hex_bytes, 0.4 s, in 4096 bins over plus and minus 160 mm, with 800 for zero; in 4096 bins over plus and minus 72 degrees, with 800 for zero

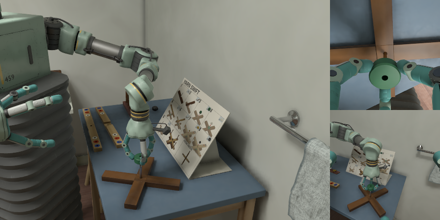R -271 309 659, 75 7 66, 58 39 -71, 142, tips 0 -82 147, 71 41 147, -71 41 147. L -70 591 905, 1 100 -1, 28 -1 -96, 40, tips 0 27 146, 24 -14 146, -25 -14 146. Base. Camera 1477, 1 42 91, 100 -2 0

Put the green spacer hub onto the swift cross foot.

8008008008008008000008008008008008008008008008007FE7FF85D800800800D39800800800800800800800800800800800800
